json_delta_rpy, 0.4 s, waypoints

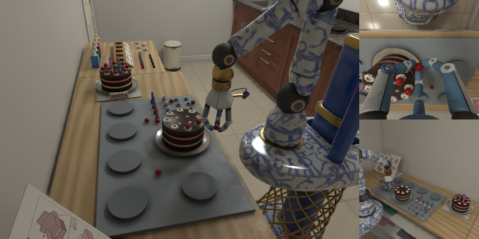R 340 14 130, 0 0 -100, 49 87 0, 16, tips 0 -16 146, 14 8 146, -14 7 146. Base. Camera 631 716 645, -19 -82 -55, -98 21 2

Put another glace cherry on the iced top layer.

{"arm": {"position": {"x": 24.0, "y": -70.8, "z": 28.5}, "rotation": {"roll": 0.2, "pitch": -0.1, "yaw": 0.7}, "grip": 0.01, "thumb": {"thumb_x": 0.0, "thumb_y": 4.8, "thumb_z": -2.2}, "index": {"index_x": -7.3, "index_y": -4.2, "index_z": -3.9}, "middle": {"middle_x": 7.2, "middle_y": -3.6, "middle_z": -3.7}}, "base": {"forward": 0.0, "left": 0.6, "turn_left": 0.0}}
